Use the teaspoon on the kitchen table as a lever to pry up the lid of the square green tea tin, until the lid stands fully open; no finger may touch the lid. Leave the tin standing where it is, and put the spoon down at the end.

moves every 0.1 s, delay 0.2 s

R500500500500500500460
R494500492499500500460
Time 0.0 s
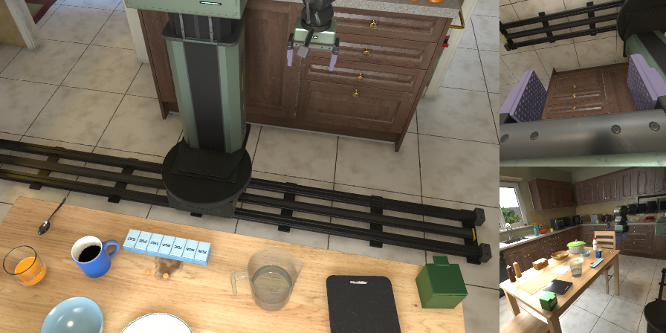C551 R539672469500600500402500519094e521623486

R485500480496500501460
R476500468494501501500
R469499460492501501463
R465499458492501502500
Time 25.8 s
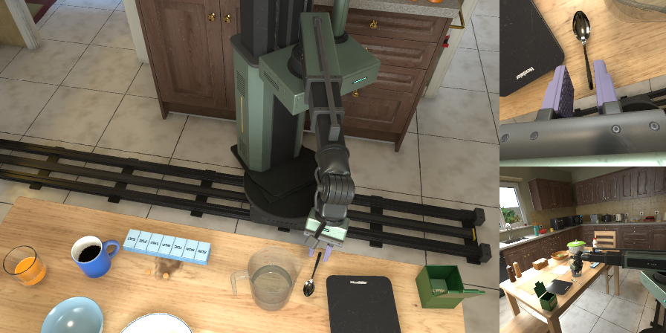C551 R542743372485592463407500537026e550699415

hold
hold
hold
hold
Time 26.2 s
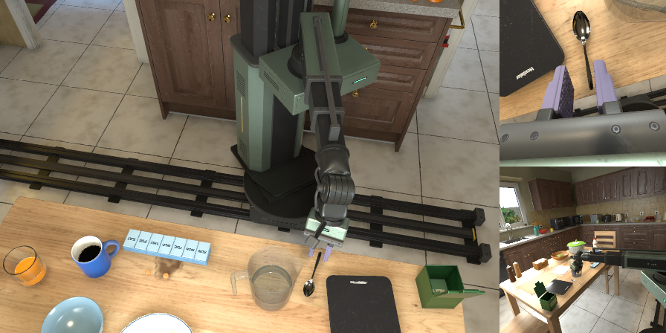C551 R542743372485592463407500537026e550699415

done
